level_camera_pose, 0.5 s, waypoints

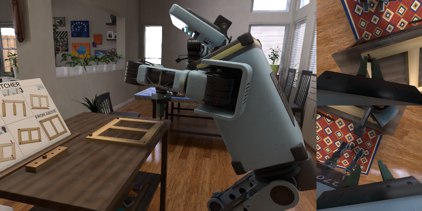R 186 149 1204, 0 100 0, -28 0 96, 50. L 22 314 1216, -1 100 0, -70 0 -72, 13. Base. Camera 1201, 1 21 98, 100 -3 0
R547537551500600500472500596050 L506579554499600500430500428013 B500500500

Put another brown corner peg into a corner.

R546537551 L505581554499600501430500429000
